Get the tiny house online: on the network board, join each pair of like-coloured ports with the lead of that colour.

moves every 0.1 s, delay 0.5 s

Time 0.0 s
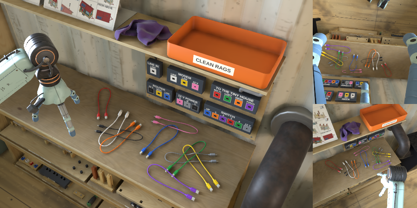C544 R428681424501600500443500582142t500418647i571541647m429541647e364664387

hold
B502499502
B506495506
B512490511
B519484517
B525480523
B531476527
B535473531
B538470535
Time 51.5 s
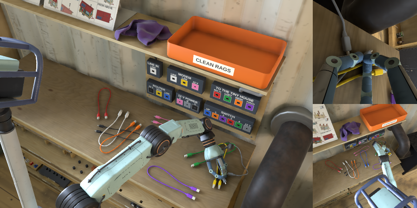C544 R582818459537554425429464439002t500488646i504502643m495509645e502746452

R503477493i499500500
R503474493
R502474493t500504498i497499499m505496497
R501475495t500502501i500501503m502499501
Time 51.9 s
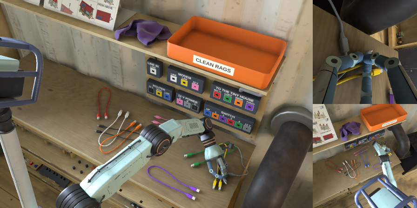C544 R582816458537554425429464439002t500488646i504502643m494508646e502745452

R501485497t500503501
Ri499500502m503498501
Rt500505500i497499500m504498500
R500500500t500504498i496497497m505497497
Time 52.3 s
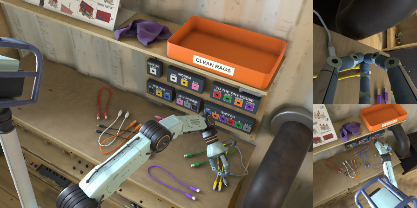C544 R583806455537554425429465439000t500490645i505502644m493504645e502736450

R499495502500497500500t500501498i498499498m502499497
R498488504501494501500t500493499i506503499m495503498
R497486505502488502500t500487500i513507500m488507500
R497489504503483503500t500486500i514508500m488508500
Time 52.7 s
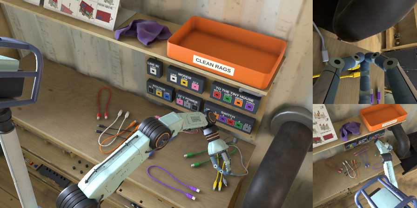C544 R584800454537554425429464439000t500491647i506504647m492504648e501731448

R497492504503479503500
R498494505503477504500m495503500
R498498506503476504500t500499500
R498501506503475504500
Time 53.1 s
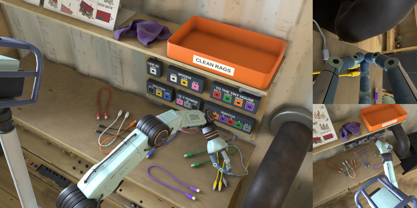C544 R583797455541555428433464434004t500488647i508505646m491505646e500727448

R499503505503475505500
R500505504504475505500
R500507504504475504500
R500509503504475504500
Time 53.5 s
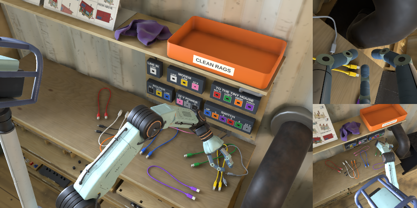C544 R583794458559560447460464415030t500476647i520511646m480512647e493710444

R499513503503480504500
R499519504501488503500
R500515503501495501500
R501506502
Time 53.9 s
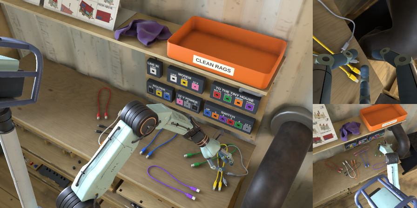C544 R583796461571566474497467406031t500476647i520512646m480512647e489698437

R500501500
hold
hold
R507507500
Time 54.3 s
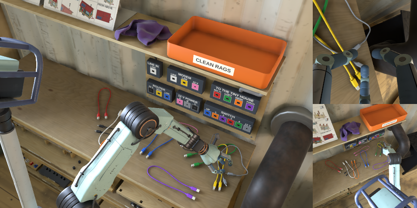C544 R582803463571570494522470407031t500476647i520512646m479512647e490695433

R515517499
R518521499
R517519499
R513516499
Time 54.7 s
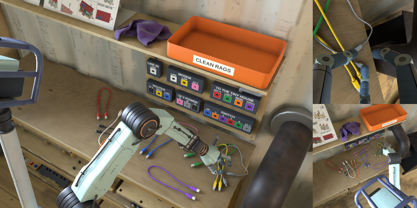C544 R582804463571570495522470407031t500476647i520512646m479512647e490696433

R508512500
R505510500
R503509500
R502507500
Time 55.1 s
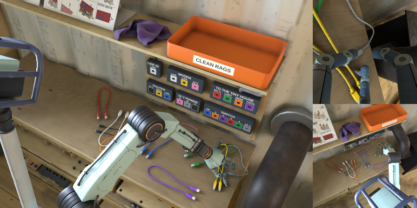C544 R589811463571570495522470407031t500476647i520512646m479512647e495701434

R501505500m494499501
hold
Rm491499502
Rt500503500i498499500m493497503
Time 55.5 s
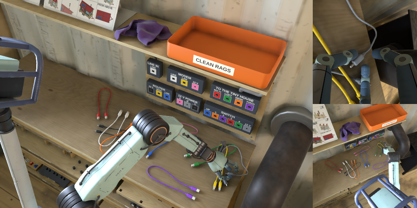C544 R592815463571570495522470407029t500476647i520512646m483512646e499707435

R499503500t500512500i490494500m504492502
R499504500t500512500m505492502
R500504500t500506500i491495500m501494501
R500503501
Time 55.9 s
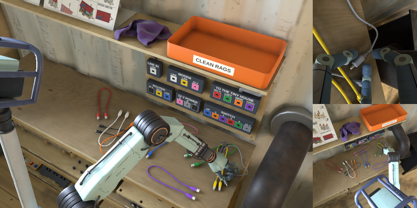C544 R593816463571570495522470407028t500476647i520512646m486513645e499708436

R500503500t500504498i497498498m503494497
R500504500t500509495i492496494m508491494
Rt500513493i488493491m513488491
Rt500513494i490494493m511487492
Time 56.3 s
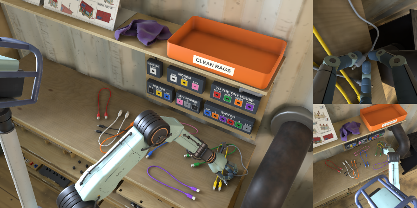C544 R592817463571570495522470407012t500486647i513507647m491509647e500708436

Rt500511495i493497496
Ri495498497m509486492
R500495500i495498498m509485492
R500485500
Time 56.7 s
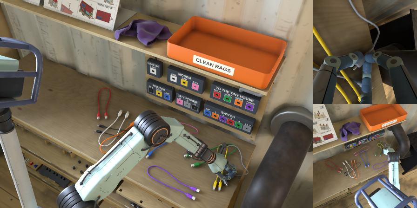C544 R593818463571570495522470407005t500487646i506503643m494510645e500709436

R499475500
R498470500
R498467499
R497465498
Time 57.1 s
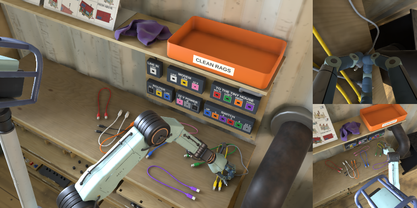C544 R592818463572570495522470407002t500488646i504501641m494510646e500709436

R494463498
R492460497
R490458496i496498497m509484492
R489458495
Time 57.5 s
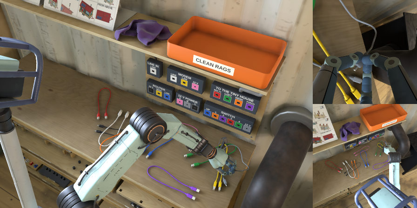C544 R592806463572570495522471407002t500488646i503501641m494510646e497703434

R488457496
R487455496i497499498m508485492
R487455495t500508496i500501500m504487495
R486455494
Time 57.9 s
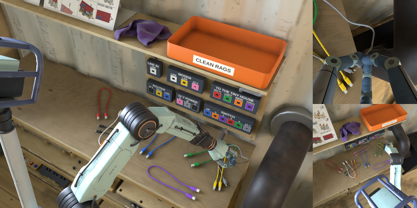C544 R589790461572570495522470407002t500488646i503501641m494510646e489692429

R485455494i501501501m503487495
R485455494t500506497i503503502m501490497
R485456494
R484457494
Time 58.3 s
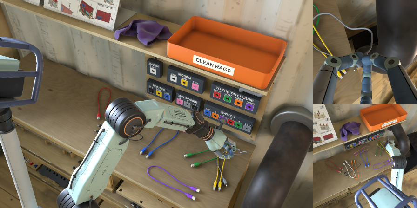C544 R584770459572570495522471407001t500488646i503500641m493509646e479681423

R484460493
R484461493m504491496
R484464494
R484466494
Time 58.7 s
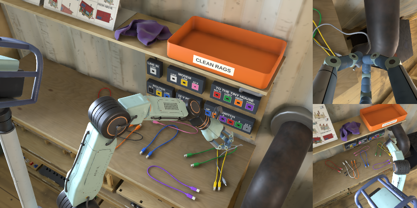C544 R577751456572570495522470407004t500487647i505502642m491508646e468673416

R485468493
R487471494m505491496
R488475495t500507497i498499499m508493495
R489479495t500505498i496498498m508498496
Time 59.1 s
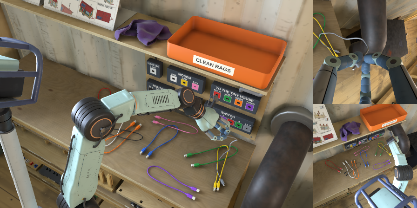C544 R570733453572570495522471407005t500487647i506503643m491508647e458668409

R493486497t500497502i505503503m498503502
R497495499t500498501i503501502m500501501
Rt500503498i497498498m506498497
Rt500501500i501500501m500501500
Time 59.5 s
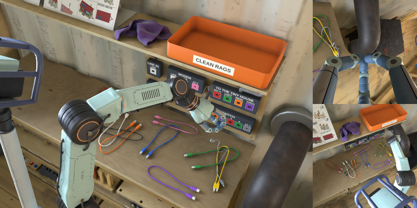C544 R563719451572570495522470407000t500491645i506504643m493502644e450665403

R500500500t500504498i496498498m505498497
R499501501i496498498m504497498
R495508506t500500499i499499499m501499499
R491517512500501499500t500492501i506504501m493504501
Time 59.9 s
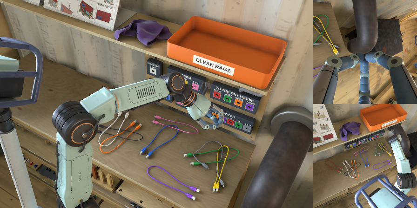C544 R560715449572570495522470407003t500490646i509505645m493504645e447664401

R490529517500503499500t500487502i511507502m487507502
R490540520499506498500t500488502i511507502m488507502
R491550523498508497500
R492555526498510497500
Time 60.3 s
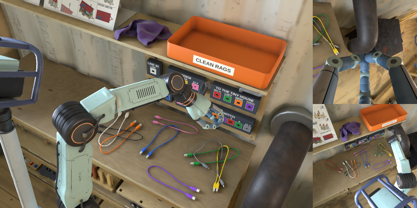C544 R560715450572570495522470407000t500492645i508504644m494504645e447664401

R493557526499511497500m498501500
R493559526499512496500
R494559525498513495500
R494558525498513496500
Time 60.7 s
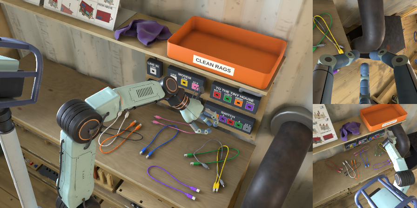C544 R556730457573568489515469406024t500479647i517510646m483510646e449665405

R495558524499512496500
R496559523499511496500
R498558521498510496500
R499556518499509497500
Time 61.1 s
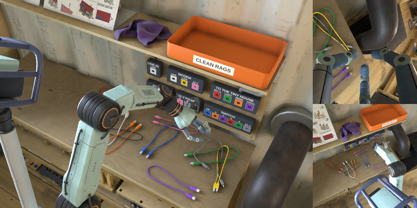C544 R553755469573563475497466406029t500478647i520511646m481511646e460672421

R500550514499507498500
R501544510499505498500
R504536505500503499500
R506528501
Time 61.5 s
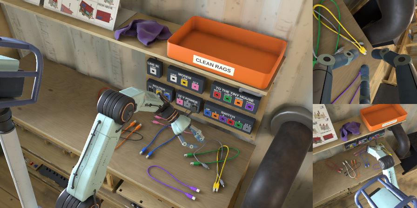C544 R551780479571558460477465409029t500478647i520511646m481511646e470689442

R504516499
hold
R500500500
hold
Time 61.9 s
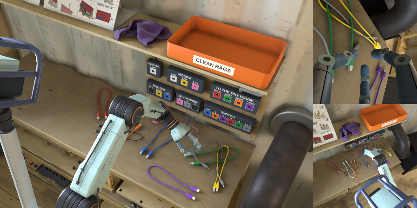C544 R551801484568555452467464413029t500478647i520511646m481511646e476708457

R501501499
R505507491500496500500
R510514482500492500500
R513514482500494500500
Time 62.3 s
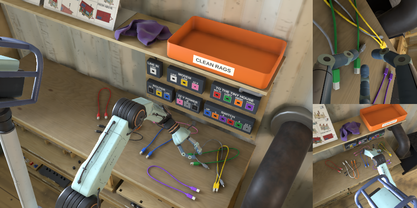C544 R552807484568555452467465413029t500478647i520511646m481511646e478714459

R515511487
R512510493
R508510496
R505509497
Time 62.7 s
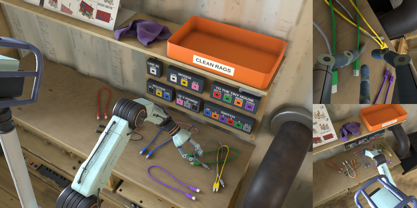C544 R554809482570555454470464411029t500478647i520511646m481511646e478714459

R503508498
R502506499
hold
hold
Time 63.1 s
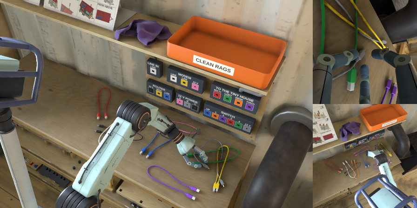C544 R560814477572555457473464410029t500478647i520511646m481511646e482715457

R501501500t500505500i496498500m502497501
R502502500t500512500i490494500m508494501
R502503500i490494500m509494500
R501503500t500503498i496497498m503497498
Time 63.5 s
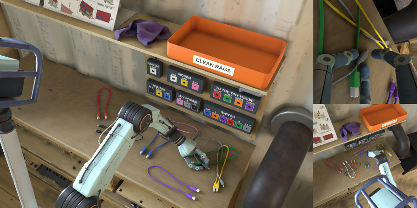C544 R561817476572555457473464410028t500478647i520511646m482512646e484717457

R501502500t500507497i492495496m508493496
R500502499t500508497i493496497m507493496
Ri493497498m507493497
R500501500t500508497i494497498m507493496
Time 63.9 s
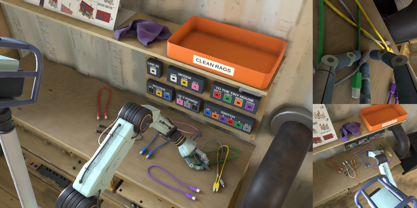C544 R561818476572555457473464410016t500485647i515508647m486509647e484717457

R500499500t500508496i494497496m508492495
R500496500t500509495i493496495m510492494
Rt500510495i492495495m511491493
Ri492496496
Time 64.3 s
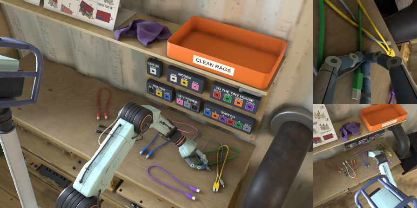C544 R562818476572555457473465410006t500488647i508504645m491508646e484718457

hold
hold
R503491501t500507497i496497498m509493495
R507481502500499500500t500505498i498498499m507494496
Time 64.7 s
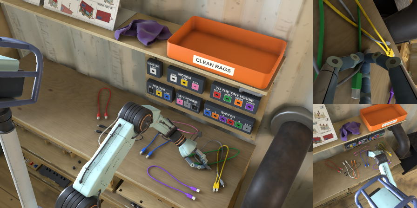C544 R562817476572555457473464410002t500490646i506503644m491507646e484718457

R512474502496494498500i498499499
R516472501492487496500t500506497
R517476501490482494500m507493495
R517480501489480493500
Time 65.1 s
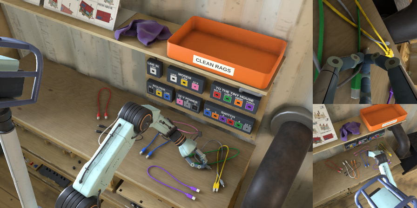C544 R562817476572555457473464410001t500491646i504503643m492507646e484717457

R516485501488479493500t500507497i497498498m508493495
R515487501487478493500
R515489501487478494500
R515490502488478494500i496497498m509492495
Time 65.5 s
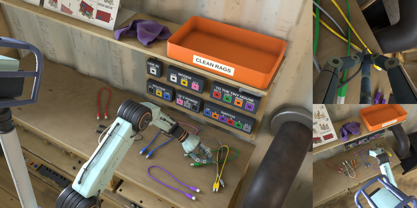C544 R568805477579549463484458411001t500491646i504503643m492507646e483712454

R516490502488478493500
R516491502488478493500t500508496i495497497m510491494
R516492502488478493500t500510495i493496496m511491493
R516492502487478493500m511491492
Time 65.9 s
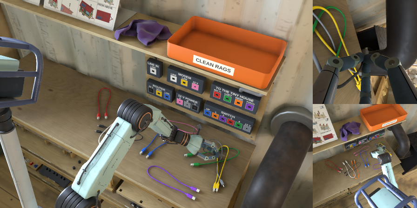C544 R575798478592535482506442418001t500491646i504503643m492508646e484707450

R517492503487478493500
R517492504488478493500
R518492506488478494500
R519492507487477494500
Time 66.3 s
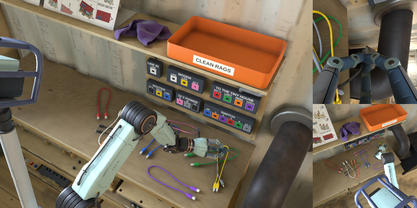C544 R582794480597524508524427436000t500491646i504502644m492507646e488705445

R521493509488477493500
R522493511488478493500
R523494515490482495500
R524494519493487496500m510490493
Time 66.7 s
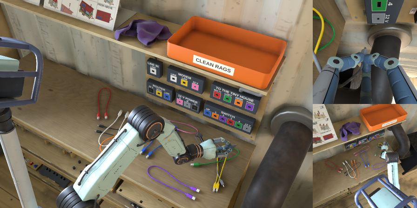C544 R589790482592518535532414460000t500491646i503502644m493508646e494704438

R519496520496493498500
R513498518
R507498511500499500500t500508496i496497497m508491494
R502499503t500507497i498498499m506492496
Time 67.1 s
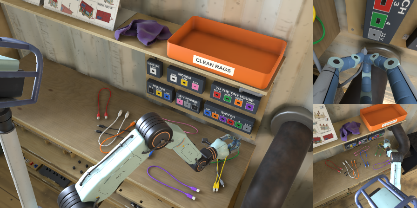C544 R597787487579519559532406488000t500491646i503502643m494508646e502705429

Ri498498498
hold
R500500500501500499500i497498498m507492495
R500501500504499497500
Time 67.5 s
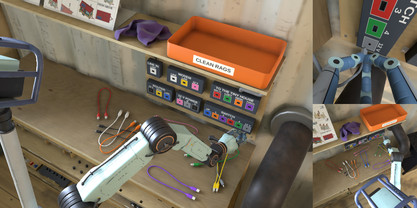C544 R605786495573520565530405496000t500491646i503502644m494508646e505710429

R499502500508498495500
R499502500510498494500
R500502500510498495500
R500501500506499497500
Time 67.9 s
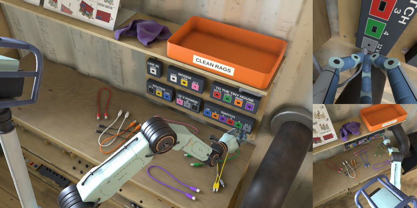C544 R605786495573520565530405496000t500491647i503502643m494508646e505710429

hold
hold
hold
R499500504498503501500
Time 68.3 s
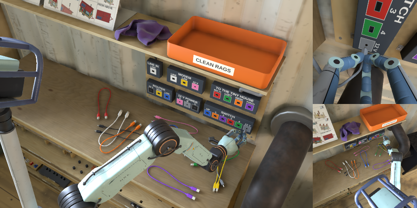C544 R604786495572507569524404485000t500491647i503503643m494508646e508715429

R498500507496506502500
R499499506
R501499502499502501500
R503500501
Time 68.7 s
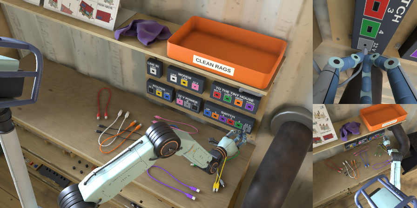C544 R604786495572503569522404482000t500491647i503503643m494508646e509717430

hold
R502500501
R502499501
R502500501
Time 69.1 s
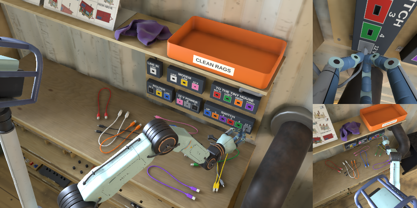C544 R604786497576507565523404484000t500491647i503503643m494508646e507715432

hold
R501500502
hold
R501500502t500508496i496497498
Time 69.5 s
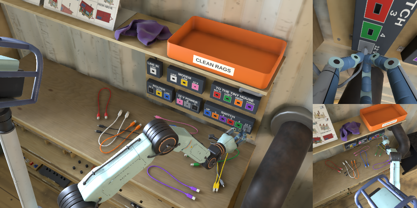C544 R605786497576508565523404484000t500491647i503503643m494508646e507716432

R501500502t500509495i495496497m509491494
Rt500510495i494496496m510490493
Rt500511495i494495496
Rt500510495
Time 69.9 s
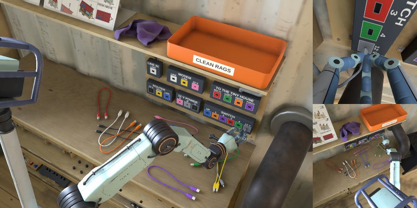C544 R606786498576508564523404484000t500491647i503503643m494508646e507716432

hold
Rt500511494i492495495m512489491
R501500502t500512493i491494493m514488490
R501500502500499500500t500513493
R500500503
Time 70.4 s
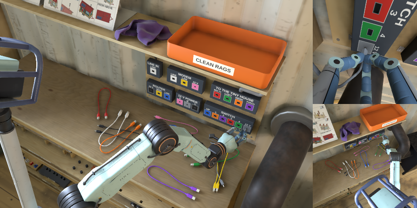C544 R606786498576508564523404484000t500492647i503502644m494508646e507716432

R501500503499499500500
R501499502
R502499502
R503500502
R503501502
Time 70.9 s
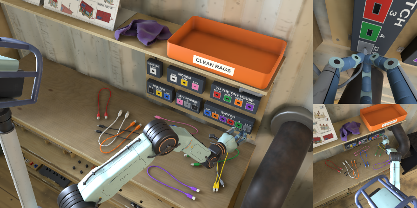C544 R606786498576508565523404484000t500492646i503503643m494508646e507716432

hold
R502502503
Rt500503499i501500501m503494498
R501501504t500507496i496497498m508490494
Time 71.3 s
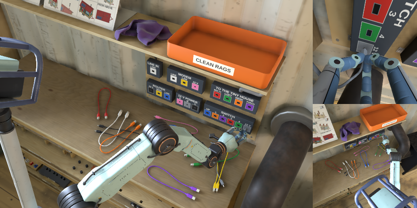C544 R606785498575508565523404485000t500492646i503503643m494508646e507716432

R501500504t500512493i490494494m514487490
R502499503t500509495i494496496m510490493
Rt500508496i496497497m509491494
Rt500509496i495496497m510490493
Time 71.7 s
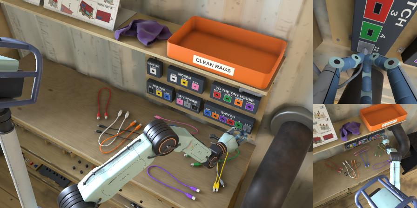C544 R606786498575508565523404485000t500492646i503502643m494508646e507716432

Rt500510495i493496496m511489492
Rm512489492
R500501501500500500500t500511494i491495495m513488491
Rt500512494i490494494m514488490
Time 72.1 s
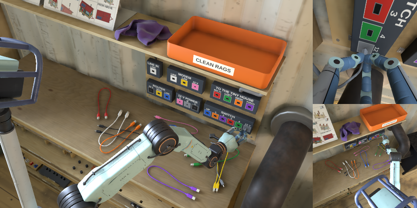C544 R606786498575508565523404485000t500492646i503502643m493508647e507716432

R501500501t500513493
R501500501
R500500500
hold
Ri490494493m514487489
hold
